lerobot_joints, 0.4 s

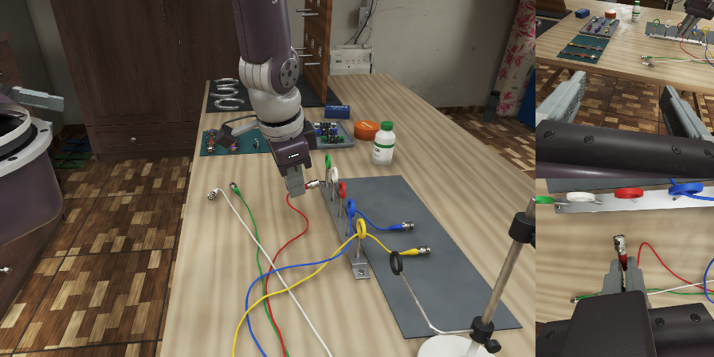R joints 5 39 34 96 2 -5 35, 473 -224 83, 29 -3 -96, -64 -75 -17, 8. L joints 64 47 41 122 -92 -68 142, 302 211 175, 73 -60 -32, -66 -74 -11, 94. Torso joints 774. Camera 1 -507 423, 70 51 -51, 58 -81 -1
{"right_j1.pos": 4.8, "right_j2.pos": 38.5, "right_j3.pos": 34.2, "right_j4.pos": 95.7, "right_j5.pos": 1.9, "right_j6.pos": -5.2, "right_j7.pos": 34.7, "right_grip.pos": 9, "left_j1.pos": 63.5, "left_j2.pos": 46.6, "left_j3.pos": 40.6, "left_j4.pos": 122.1, "left_j5.pos": -91.9, "left_j6.pos": -67.7, "left_j7.pos": 142.2, "left_grip.pos": 100, "t1.pos": 773.8}

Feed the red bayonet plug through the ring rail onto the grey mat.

{"right_j1.pos": 8.1, "right_j2.pos": 46.9, "right_j3.pos": 25.5, "right_j4.pos": 87.1, "right_j5.pos": -0.7, "right_j6.pos": 13.5, "right_j7.pos": 41.5, "right_grip.pos": 0, "left_j1.pos": 63.7, "left_j2.pos": 46.6, "left_j3.pos": 40.6, "left_j4.pos": 122.1, "left_j5.pos": -92.0, "left_j6.pos": -67.7, "left_j7.pos": 142.2, "left_grip.pos": 100, "t1.pos": 773.8}
